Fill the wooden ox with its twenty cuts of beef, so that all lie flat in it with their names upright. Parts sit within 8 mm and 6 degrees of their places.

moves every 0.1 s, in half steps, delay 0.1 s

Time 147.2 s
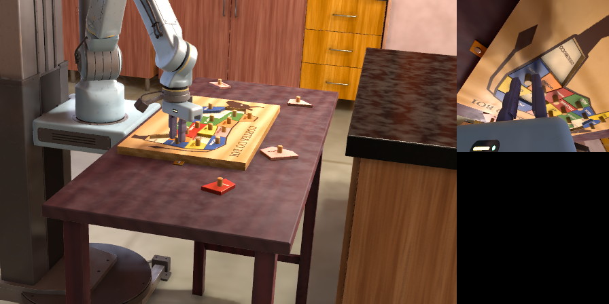C520 R473636637499600501429499571020e434529680

R515458470500510500500
R532460441500518500500
R545470416501528501500
R552482400500534503500
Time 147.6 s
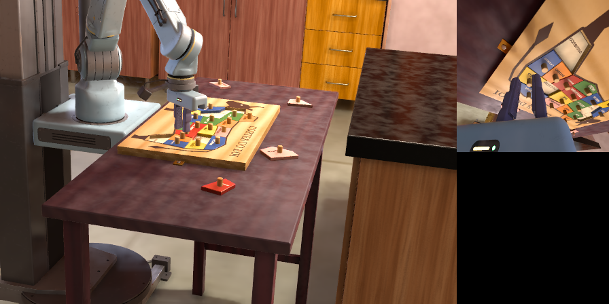C520 R477627628499600501437499578020e434529681

R556492393499534501500
R553498396499534499500
R549504400499534499500
R542514413500528500500
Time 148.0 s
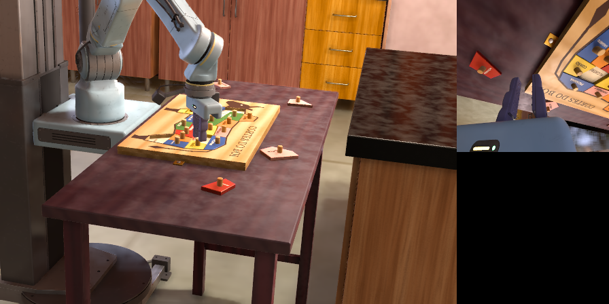C520 R489626606499600501459499591020e444542668

R541520423500526500500
R537524427499524501500
R534530433499522501500
R526534444499518499500
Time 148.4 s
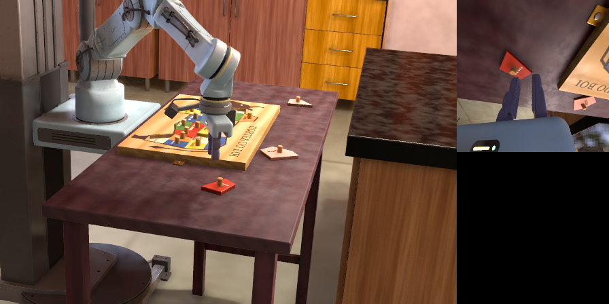C520 R498630589498600501477499597020e454561657

R515528467499510499500
R507516487
R504506496
R500502497500502500500
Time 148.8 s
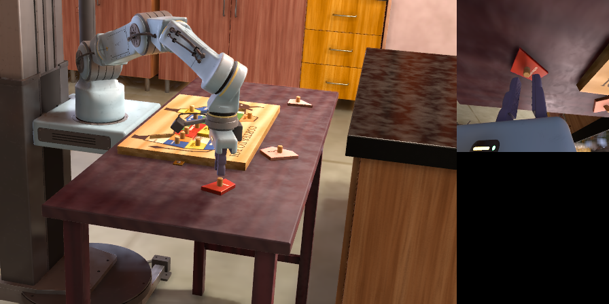C520 R501635583498600500483499599020e459575651

hold
hold
R500506500
R500514500500498500500
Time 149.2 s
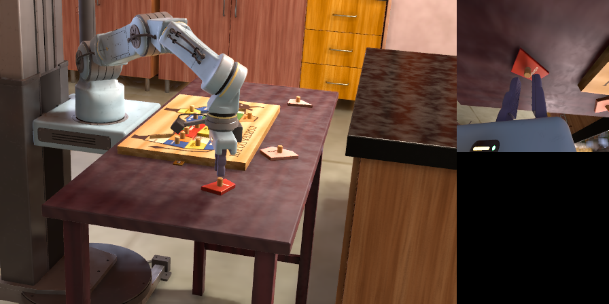C520 R501635583498600500484499599020e459576651

R500522500
R500524497
R500520497
R500516497
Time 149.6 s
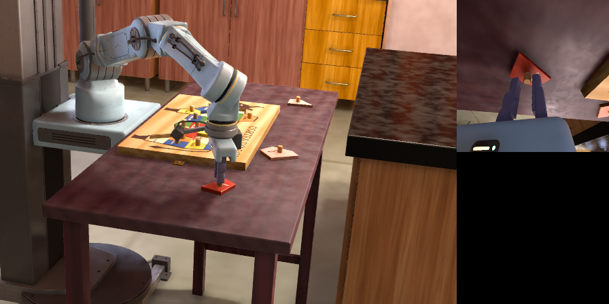C520 R501640582498600500483499599020e459577651

R500508497
hold
hold
R500498500499500499489
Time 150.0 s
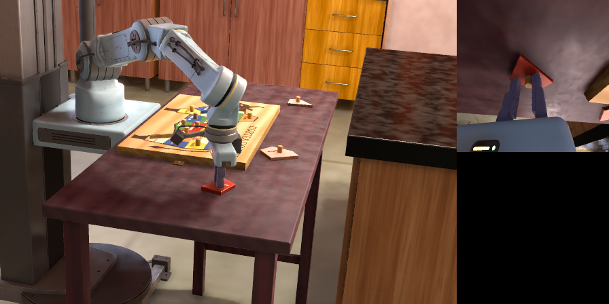C520 R501641582498600500483499599020e459579650

hold
R500500500500500500500
hold
hold
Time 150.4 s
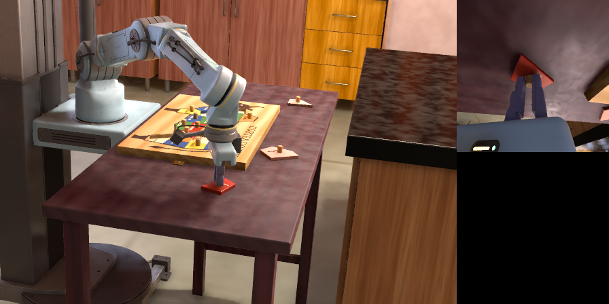C520 R501641582499600500483500599011e459578650

R501500501500500500497
hold
hold
hold
R500484500
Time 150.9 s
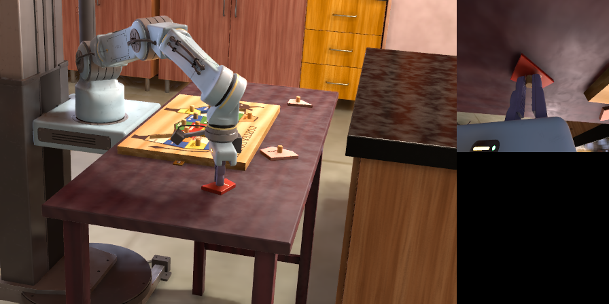C520 R501641582499600500483500599011e459578650

R499468501
R499450504500498500500
R500440511500494500500
R505442535500484500500
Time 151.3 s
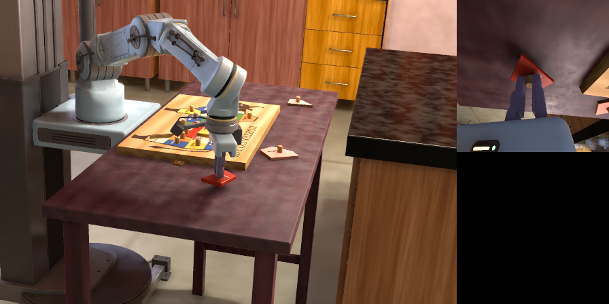C520 R501635582499600500483500599011e459576651

R505454564500472500500
R507472585500464500500
R506486592500460500500
R507492599500456500500
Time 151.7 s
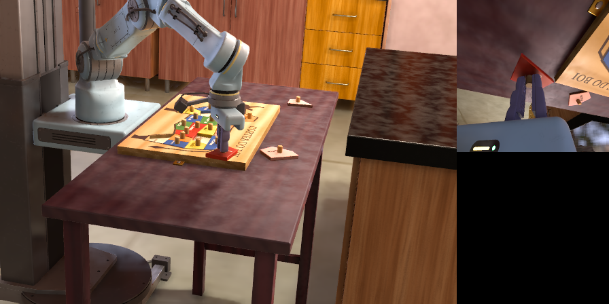C520 R502625595499600500465500594011e456559660

R509492612500448500500
R509492623501444501500
R509494629501444501500
R511496627500444500500
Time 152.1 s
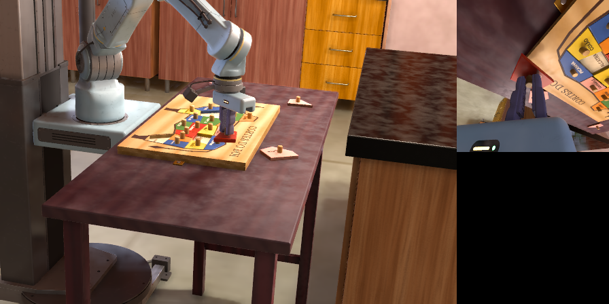C520 R504624618499600499433500574011e451542672

R509498626500444500500e477454550
R508498627501444501500
R508498622501446501500
R509502623500444500500
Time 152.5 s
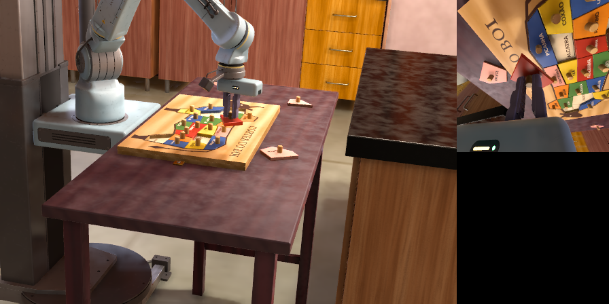C520 R505623646499600499408499540011e447531684

R511504627500444500500
R509504626501444501500
R509504626501444501500
R508506627500446500500
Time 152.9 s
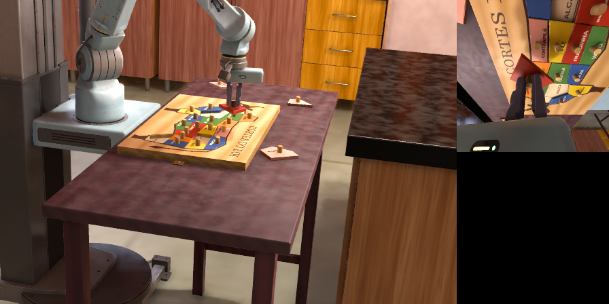C520 R507624673499600499400499498011e445525695

R508506627501446499500
R508512616503448500500
R507518605501452501500
R506526581500464500500
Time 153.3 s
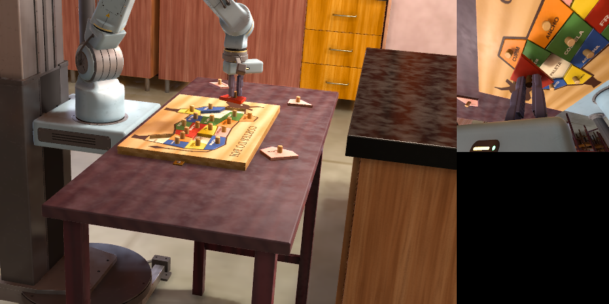C520 R509626700499600499409499458011e447522703

R504532548500480500500
R502532521500492500500
R502528507
R500518500
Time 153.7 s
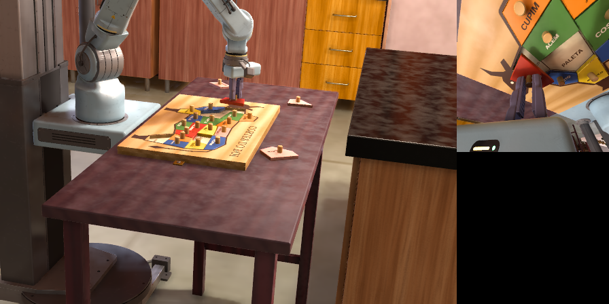C520 R510632712499600499418498442011e452524705

hold
hold
hold
R500502500503498500500
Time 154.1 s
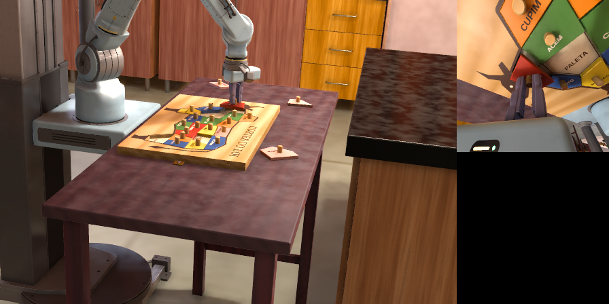C520 R510634712499600499418499442011e454525704

R501504499
R501508496
R501510499
R500510500
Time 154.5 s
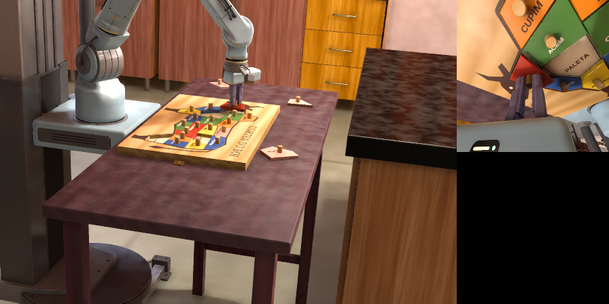C520 R510636712499600500419499441011e454526703

R500510500
R500510500
R500512500
R499510501
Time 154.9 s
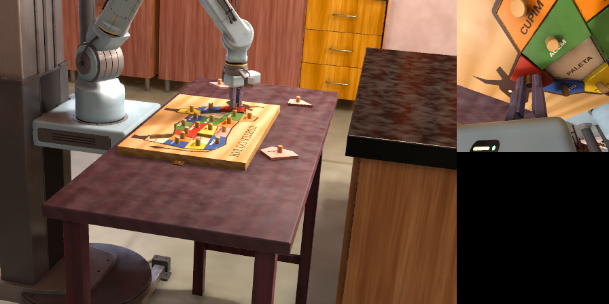C520 R510638712499600500419499441011e456527702

hold
hold
R500502500500500500509
hold
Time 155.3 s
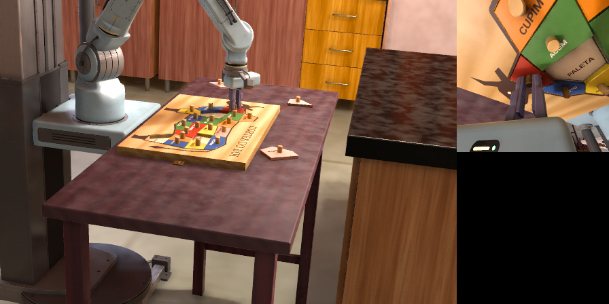C520 R510639712499600500419499442011e457527702

hold
hold
R499498499
R497490497
R497480497
